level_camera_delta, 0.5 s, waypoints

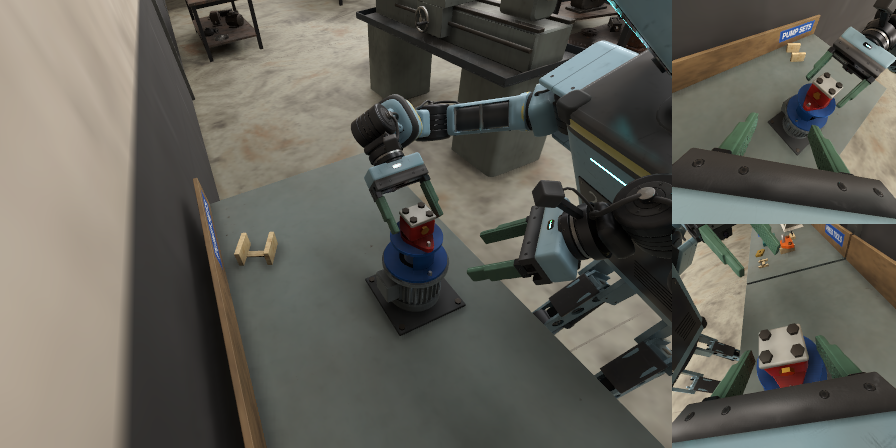R 100 480 499, 31 56 -77, -92 -1 -38, 85. L 177 426 355, -67 64 37, 49 0 87, 70. Base. Camera 715, -8 69 72, 99 11 0

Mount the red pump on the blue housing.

R481431550499500500500 L500500500 B500500500
